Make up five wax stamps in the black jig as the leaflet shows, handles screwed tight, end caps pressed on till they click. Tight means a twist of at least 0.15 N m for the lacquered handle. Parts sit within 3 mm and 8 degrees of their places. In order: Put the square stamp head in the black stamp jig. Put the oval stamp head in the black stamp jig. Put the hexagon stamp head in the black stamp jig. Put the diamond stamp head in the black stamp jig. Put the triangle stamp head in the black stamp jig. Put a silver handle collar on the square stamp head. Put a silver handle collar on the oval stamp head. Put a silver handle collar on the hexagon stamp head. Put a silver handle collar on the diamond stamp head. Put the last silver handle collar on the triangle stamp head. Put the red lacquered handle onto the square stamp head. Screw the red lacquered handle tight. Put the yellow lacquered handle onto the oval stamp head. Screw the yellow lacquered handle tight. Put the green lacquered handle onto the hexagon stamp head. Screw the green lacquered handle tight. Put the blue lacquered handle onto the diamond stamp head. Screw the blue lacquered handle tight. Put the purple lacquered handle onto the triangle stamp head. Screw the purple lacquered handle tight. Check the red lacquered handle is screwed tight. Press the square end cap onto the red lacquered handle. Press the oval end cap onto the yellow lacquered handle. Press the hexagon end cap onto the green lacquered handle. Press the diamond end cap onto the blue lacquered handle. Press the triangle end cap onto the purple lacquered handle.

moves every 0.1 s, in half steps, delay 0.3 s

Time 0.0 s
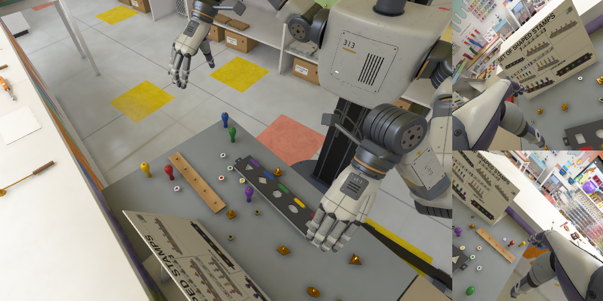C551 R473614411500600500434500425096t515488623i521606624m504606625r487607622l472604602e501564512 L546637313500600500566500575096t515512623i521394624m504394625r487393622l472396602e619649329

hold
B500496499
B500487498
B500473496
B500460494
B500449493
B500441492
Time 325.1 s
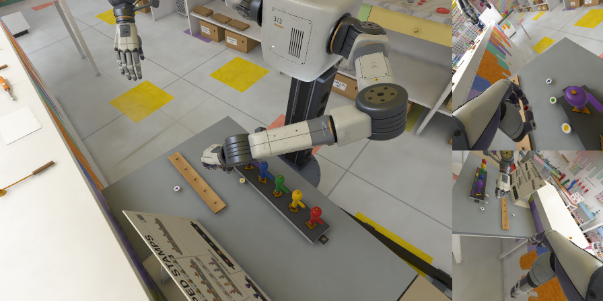C551 R417634455500600500508500400096t515488623i521606624m504606625r487607622l472604602e444583554 L487677376500600500571500429006t518469607i518440608m506456567r490460559l479460554e579605358

L547488466500480500500
L547500466502480499500m500499499r500499499l500499499
L549500465500480500500e556494503
L550500467499480498500r500498499
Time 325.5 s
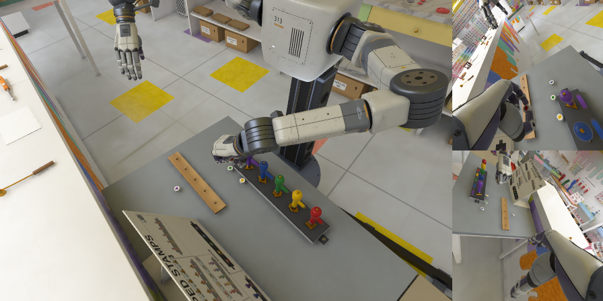C551 R417634455500600500508500400096t515488623i521606624m504606625r487607622l472604602e444583554 L496663370500600500579500439006t518469607i518440608m506456564r490459557l479460552e593597358

L550500467499480498500
L550502467500480500500
L549500465500480500500
L549500465500480500500e553502511
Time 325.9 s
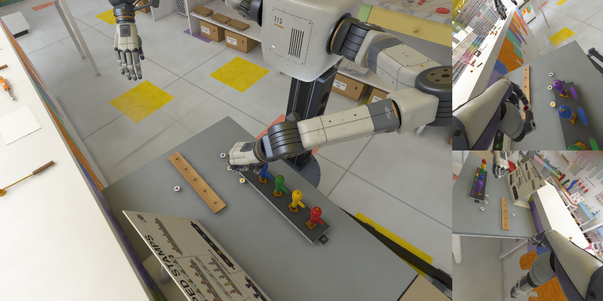C551 R417634455500600500508500400096t515488623i521606624m504606625r487607622l472604602e444584554 L505663363500600500586500450006t518469607i518440608m506455563r490458556l478459551e605596358

L550500467500480500500
L548500468500480500500
L548500468499482498500e553524513
L549500465499480498500e550524514
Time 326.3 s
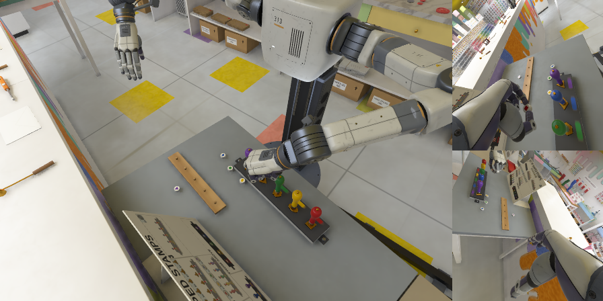C551 R417634455500600500508500400096t515488623i521606624m504606625r487607622l472604602e444583554 L517663356500600500594500465006t518469607i518440608m506455563r490457556l478459551e617598360

L549500465500480500500e548518517
L550500467500480500500e545512518
L550500467500480500500
L550500467500480500500
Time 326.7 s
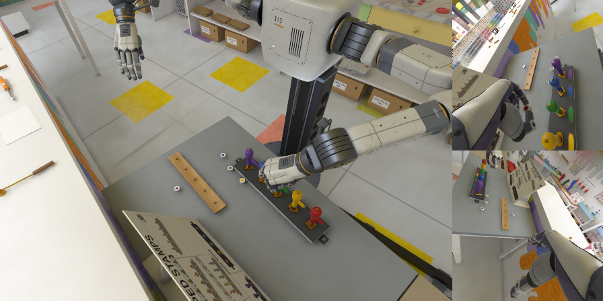C551 R417634455500600500508500400096t515488623i521606624m504606625r487607622l472604602e444583554 L528663349500600500598500479006t518469607i518440608m506455563r490457556l478459551e628601363

L549500465500480500500
L547500466499480498500
L548502468499480498500
L544504469500482500500
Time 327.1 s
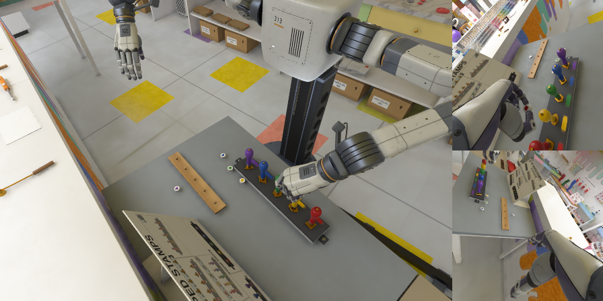C551 R417634455500600500508500400096t515488623i521606624m504606625r487607622l472604602e444583554 L538663342500600500600500493006t518469607i518440608m506455563r490457556l478459551e637605367

L539506473500484500500
L527516482500490500500
L512524491500496500500
L503518497499498498500
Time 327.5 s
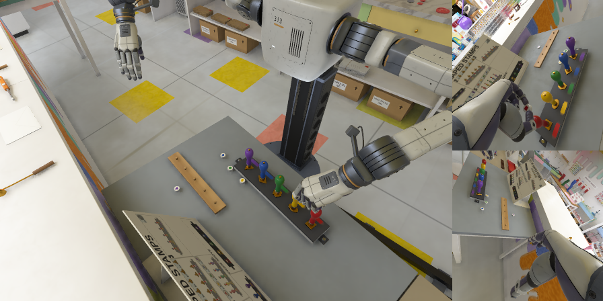C551 R417634455500600500508500400096t515488623i521606624m504606625r487607622l472604602e444583554 L548663335500600500600500507006t518469607i518440608m506455563r490457556l478459551e645608372

L500506500
hold
hold
L498504501499498504500
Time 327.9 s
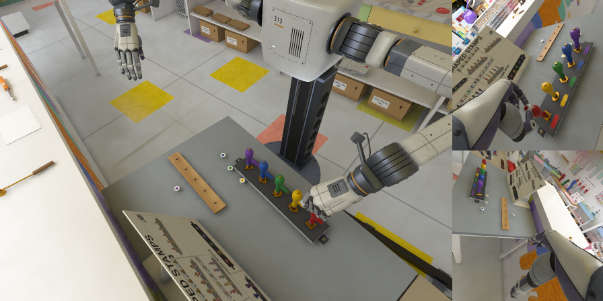C551 R417634455500600500508500400096t515488623i521606624m504606625r487607622l472604602e444583554 L552667333500600500599500512006t518469607i518440608m506455563r490457556l478459551e647610373

L497506499498494507500
L498510501498496505500
L500510500499498503500
L500510500
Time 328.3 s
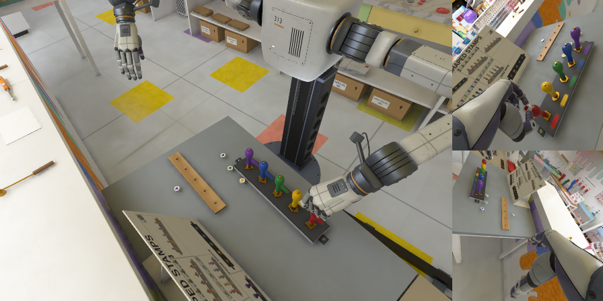C551 R417634455500600500508500400096t515488623i521606624m504606625r487607622l472604602e444583554 L552667333499600500599501513006t518469607i518440608m506455563r490457556l478459551e647610373

L500510500
L500512500
L500512500
L502510499
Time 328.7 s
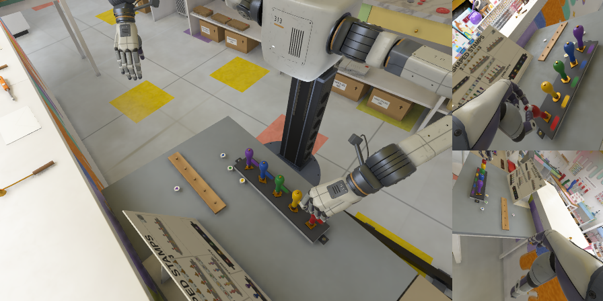C551 R417634455500600500508500400096t515488623i521606624m504606625r487607622l472604602e444583554 L551669333497600499599503515006t518469607i518440608m506455563r490457556l478459551e648611374

L502506499
L501498497
L499490498
hold
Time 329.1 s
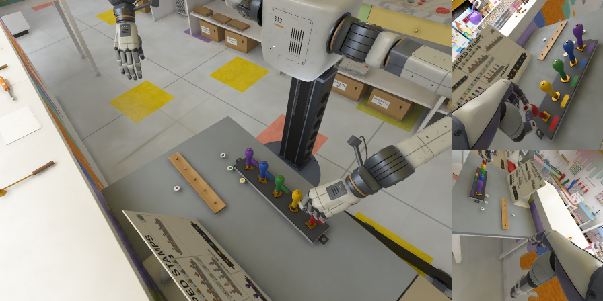C551 R417634455500600500508500400096t515488623i521606624m504606625r487607622l472604602e444583554 L551671333497600499599504515006t518468606i518440608m506455563r490457556l478459551e648611374

hold
hold
hold
L500502500
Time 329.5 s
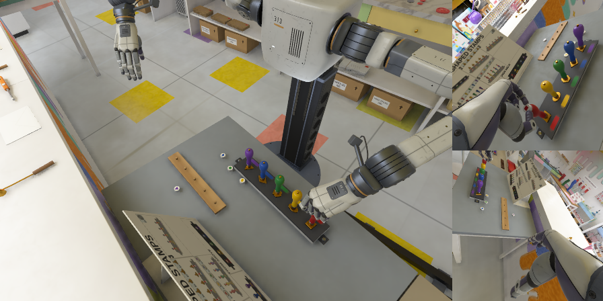C551 R417634455500600500508500400096t515488623i521606624m504606625r487607622l472604602e444583554 L551670333497600499599503515006t518468607i518440608m506455563r490457556l478459551e648611374

L500504500
L500506500
L500504500
hold
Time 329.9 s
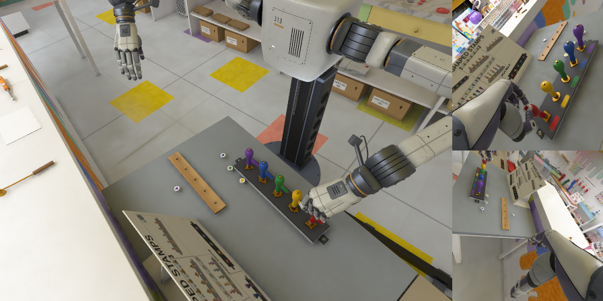C551 R417634455500600500508500400096t515488623i521606624m504606625r487607622l472604602e444583554 L551670333497600499599503515006t518468607i518440608m506455563r490457556l478459551e648611374

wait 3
Lt500498499i501503498
Lt500500501i500501500
Lt500502500i500498500
Lt500505501i499496500
Lt499508499i499491499m500501503r500501502l500501501
Lt499507499i499492499m500501506r500504503l501503503
Lt499502499i499495499r500501505l501502505
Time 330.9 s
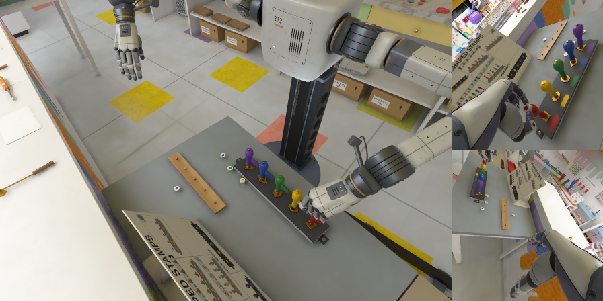C551 R417634455500600500508500400096t515488623i521606624m504606625r487607622l472604602e444583554 L551670333497600499599503515007t518469607i518439609m506455563r490457556l478459551e648611374

Li500499500m500500506r500501503
L498490501m500500505r500499505
L497474503500502500500m500500504r500501505l500499503
L487468511500508500500m500500503r500501505l500500504
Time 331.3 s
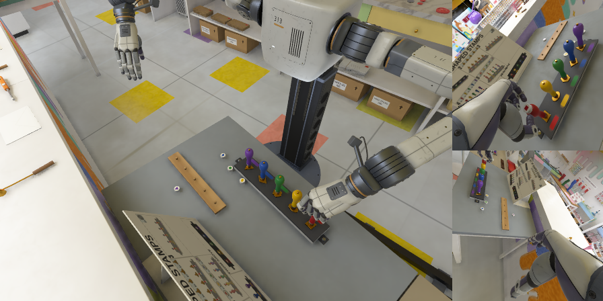C551 R417634455500600500508500400096t515488623i521606624m504606625r487607622l472604602e444583554 L551671333497600499599503515019t517477606i517430607m506456568r490460559l479461554e648611374

L473478525500518500500r500500502l500500502
L456488537499526498500r500500501l500500501
L446496545499532498500l500500501
L443500548499536498500e452474473
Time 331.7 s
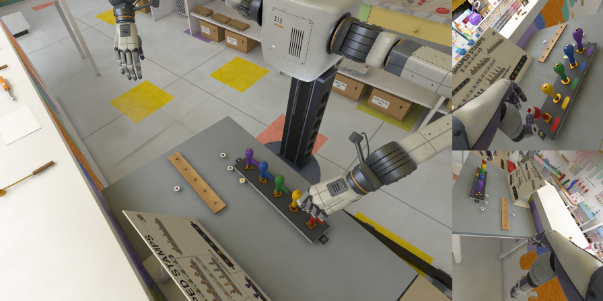C551 R417634455500600500508500400096t515488623i521606624m504606625r487607622l472604602e444583554 L550667334497600499599503513017t517476606i517431608m506456573r490460565l479460558e647611374

L444500550500536500500
L442498551500538500500
L442500551500536500500
L441502549499536498500
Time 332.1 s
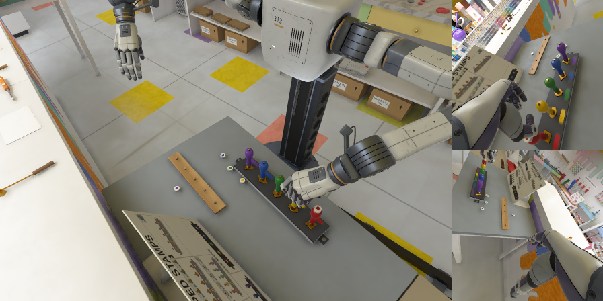C551 R417634455500600500508500400096t515488623i521606624m504606625r487607622l472604602e444583554 L540665342498600499600502491017t517475606i517431608m506456574r490460566l478461560e640607369

L441500549501536497500
L442500551502538499500e429484479
L442500551500536500500
L444508550500536500500
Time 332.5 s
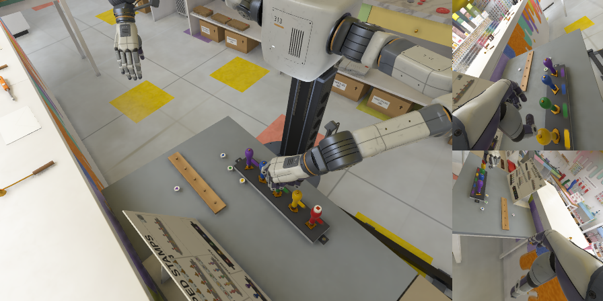C551 R417634455500600500508500400096t515488623i521606624m504606625r487607622l472604602e444583554 L529665351498600499595502468017t517475606i517431608m506456574r490460566l478461560e628603363

L442524551501536497500
L443548548500534500500
L444572546500534500500e412524491
L456586537500526500500
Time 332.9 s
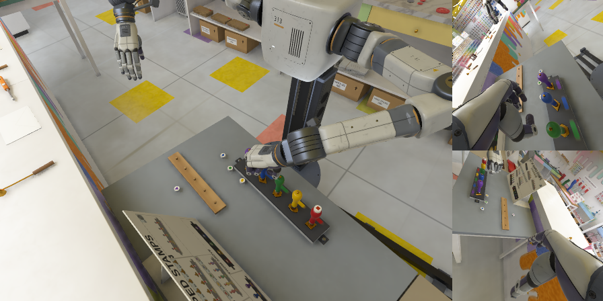C551 R417634455500600500508500400096t515488623i521606624m504606625r487607622l472604602e444583554 L516666363499600500581501441017t517475606i517431608m506456574r490460566l478461560e612601359

L473590525500516500500
L488578513500508500500
L497556503
L500530500
